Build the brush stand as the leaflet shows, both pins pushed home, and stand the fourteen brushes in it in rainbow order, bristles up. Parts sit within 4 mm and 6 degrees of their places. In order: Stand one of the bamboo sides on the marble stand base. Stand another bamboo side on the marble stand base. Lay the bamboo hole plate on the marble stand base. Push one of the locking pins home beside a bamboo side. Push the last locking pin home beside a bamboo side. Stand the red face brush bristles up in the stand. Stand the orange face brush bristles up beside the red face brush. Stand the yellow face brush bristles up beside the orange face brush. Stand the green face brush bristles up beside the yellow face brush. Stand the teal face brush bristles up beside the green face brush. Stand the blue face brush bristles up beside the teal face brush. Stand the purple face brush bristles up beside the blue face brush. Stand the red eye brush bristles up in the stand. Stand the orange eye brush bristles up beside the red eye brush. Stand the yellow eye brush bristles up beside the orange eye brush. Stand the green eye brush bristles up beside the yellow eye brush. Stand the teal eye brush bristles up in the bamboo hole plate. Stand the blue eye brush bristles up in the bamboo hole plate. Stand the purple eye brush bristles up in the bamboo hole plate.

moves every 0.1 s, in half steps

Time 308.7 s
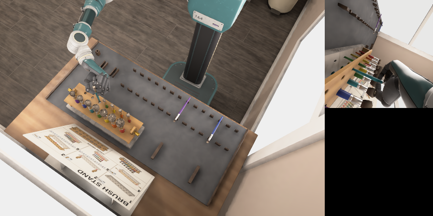C568 R449729354484528405599499483000t517534606i519554607m507544569r490541561l478540555e451716481

R503510501
R503522501
R502534499e506512500
R502540499
R502540499
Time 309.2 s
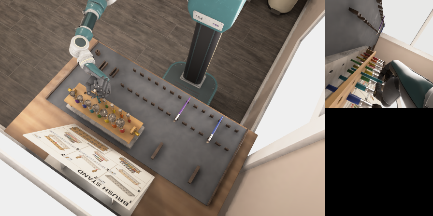C568 R449737354484528405599499483000t517534606i519554607m507544569r490541561l478540555e452719481

R503534501
R503524501
R503518501
R502514499
R502512499
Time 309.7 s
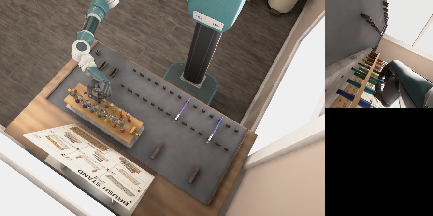C568 R449744354484528405599499483000t517534606i519554607m507544569r490541561l478540555e454723480

R503506501
hold
hold
hold
R503504501
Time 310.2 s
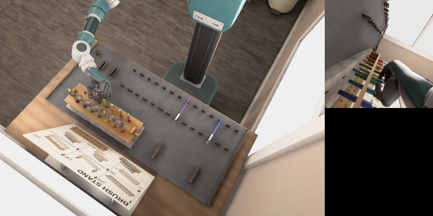C568 R449744354484528406599499483000t517534606i519554607m507544569r490541561l478540555e454723480

R502510499i500499500
R502510499
R503508501t500499500i500501500
Rt500498500
Rt500497500i500502499
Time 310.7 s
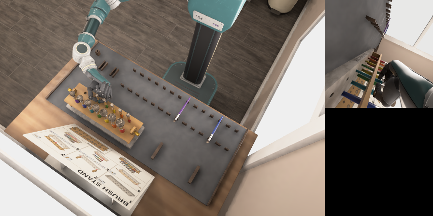C568 R449747355484529406599499483002t517532606i519556608m507544569r490541561l478540555e455725480

Rt500497500i500503499
Rt500497500i499504500
Rt500499500i499506500m500500502r500500502l500500502
Rt500501500r500499503l501499503
R504498507i500503500m500500502r500499503
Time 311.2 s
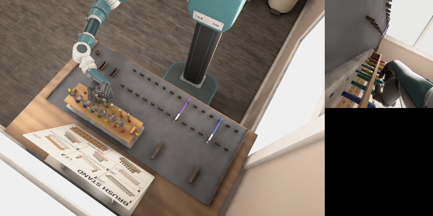C568 R449747355484529406599499483008t517530606i518563607m507544570r490540563l479540558e455725480

R506496517m500500502r500500502l501499502e508506516
R510490535m500500503r500500502e511506532
R515480550l500500501e512496547
R537474542509502497500m500500502e505482545
R573472515523504492500
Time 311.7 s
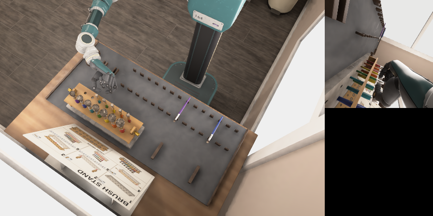C568 R455742364483534407598498482007t517531606i518563607m507544574r490540566l479539559e457723489

R599472492530506490500
R606474481533508487500
R604480476535508484500
R602486472535508484500
R602494465535506486500
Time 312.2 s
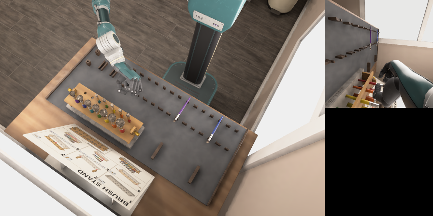C568 R482738358484562423596493474007t517531606i518563607m507544574r490540566l479539559e450713480

R599500462535508486500
R598506458535508484500
R595512455535508484500
R594514453535508484500
R594514453533508485500
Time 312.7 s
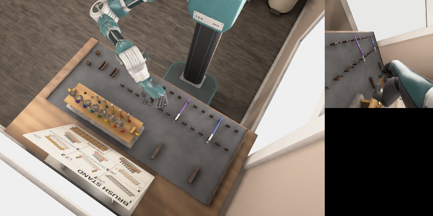C568 R508742347491585448593489465007t517531606i518563607m507544574r490540566l479539559e453722450

R595514455533508487500
R595514455533506487500
R594514453533506485500
R594516453535508484500
R594518453535508486500
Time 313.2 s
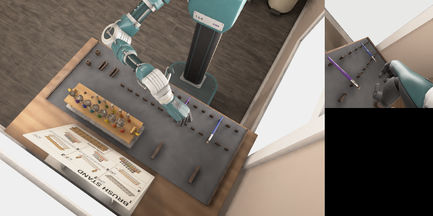C568 R534748335501598479589490455007t517531606i518563607m507544574r490540566l479539559e467725421

R594518453533506487500
R594518453533506485500e570486419
R594518453533506485500e574480424
R589518457531506485500
R584518461530506488500
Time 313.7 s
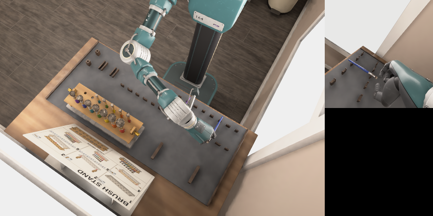C568 R558753324514598510585493448007t517531606i518563607m507544574r490540566l479539559e488722400

R567524473522506490500e564490459
R547532490513504494500e535492478
R526532502505502496500e512496492
R513524506e501498497
R504514505e496500501
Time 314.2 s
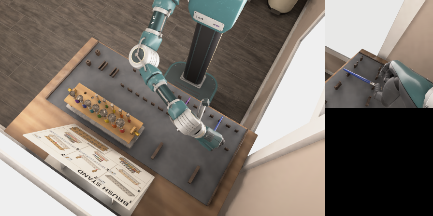C568 R568760322518596519584495445007t517531606i518563607m507544574r490540566l479539559e497720394

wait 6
R501500502
hold
R501500502
hold
hold
R509508514
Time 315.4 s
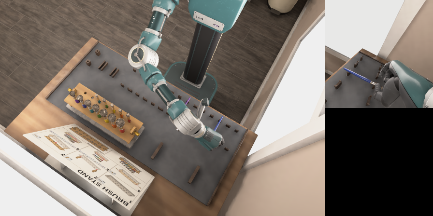C568 R567761322519597519584494445007t517531606i518563607m507544574r490540566l479539559e496720394

R517518526
R521526531501502497500
R520528527
R512526517
R506518506
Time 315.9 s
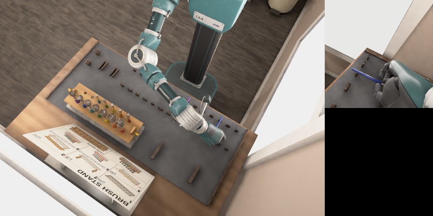C568 R572767328520596519583494445007t517531606i518563607m507544574r490540566l479539559e495726398

hold
hold
R501500502
Rt500505500i500496500
hold
Ri500496500
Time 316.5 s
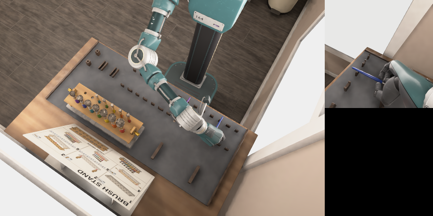C568 R571768328520596519583494445002t517535606i518560607m507544574r490540566l479539559e496726398

Ri500496500
Rt500496500i500496500
Rt500496500i500495500
Ri500495500
Ri501495500
